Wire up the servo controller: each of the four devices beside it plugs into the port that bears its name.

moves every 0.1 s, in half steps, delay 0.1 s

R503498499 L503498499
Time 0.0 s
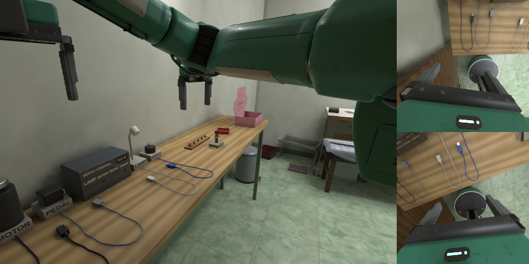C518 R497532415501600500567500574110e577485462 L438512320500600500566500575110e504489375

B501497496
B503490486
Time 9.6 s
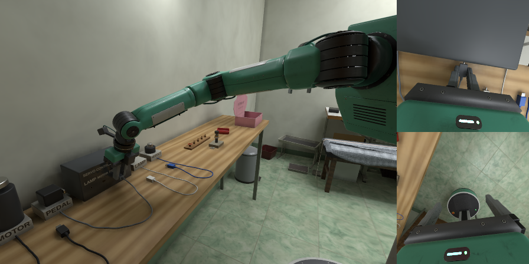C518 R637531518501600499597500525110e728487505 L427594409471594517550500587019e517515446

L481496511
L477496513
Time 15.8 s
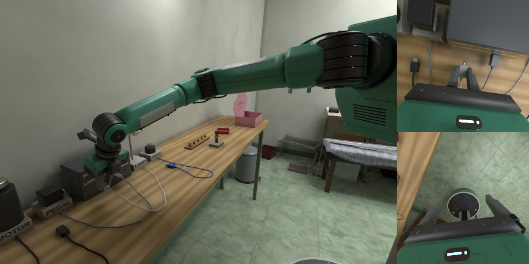C518 R636531518501600499597500525110e728487505 L422591386470594517550500587019e507512435

L491510503500500500500
L496500502
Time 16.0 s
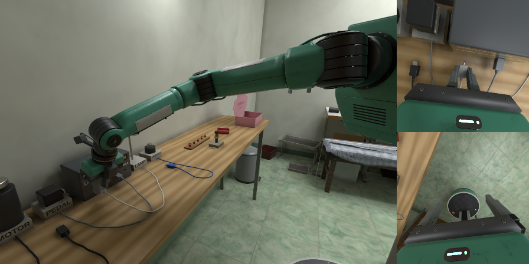C518 R636531519501600499597500525110e728487505 L420593387470594517550500587019e505514432

hold
L501496498
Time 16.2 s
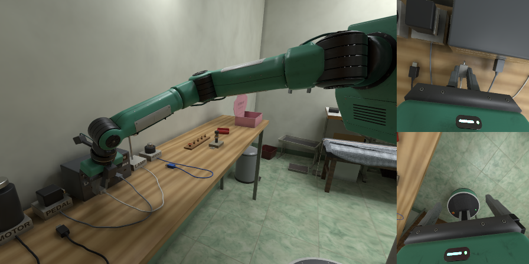C518 R636531519501600499597500525110e728487505 L420593387470594517550500587019e505514432

hold
hold
L493498503
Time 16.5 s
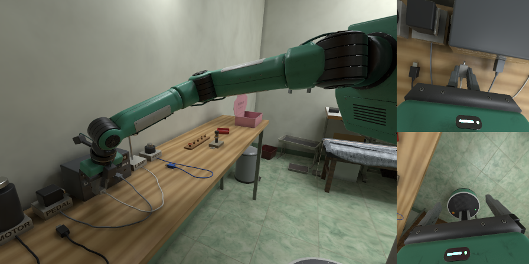C518 R636531518501600499597500525110e728487505 L420593387470594517550500587019e505514432

L484500506
L482500505
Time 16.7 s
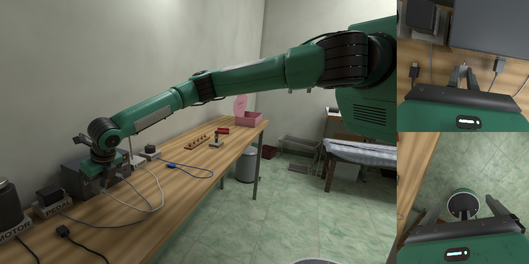C518 R636531519501600499597500525110e728487505 L419593387470594517550500587019e505514431

L484500506
L487498508
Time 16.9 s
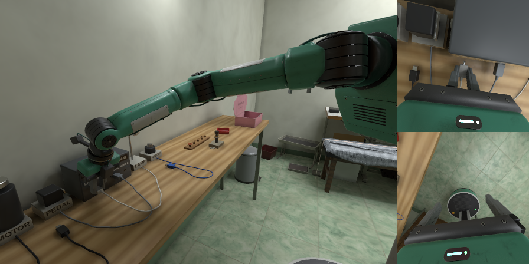C518 R636531519501600499597500525110e728487505 L417594388471594517550500587019e504514430

L488496507
L486496507
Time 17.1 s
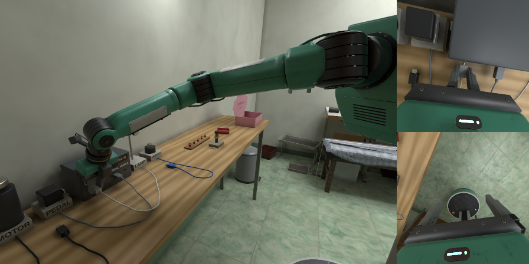C518 R636531518501600499597500525110e728487505 L416594389471594517550500587019e503514430

L482496509
L479496510
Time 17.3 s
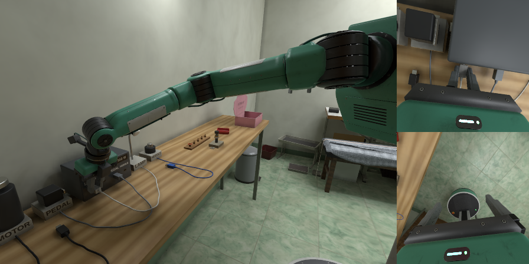C518 R637531518501600499597500525110e728487505 L415594389472594517550500587019e503514429

L478498512
hold
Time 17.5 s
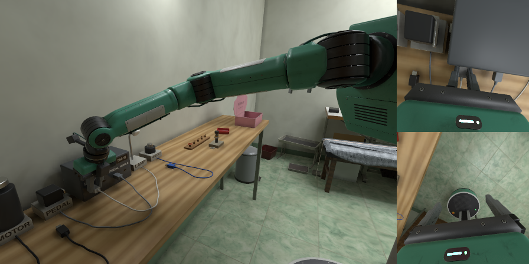C518 R637531518501600499597500525110e728487505 L414594390473595517550499587019e503515428

hold
hold
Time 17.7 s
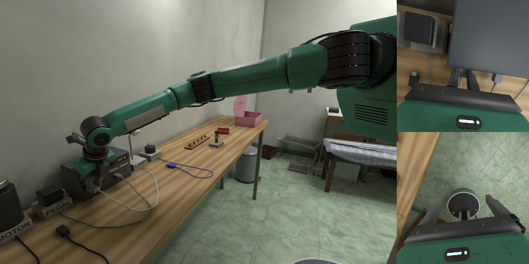C518 R637531518500600499597500525110e728487505 L414594390473595516550499587019e502515428

L494498501
L502498497
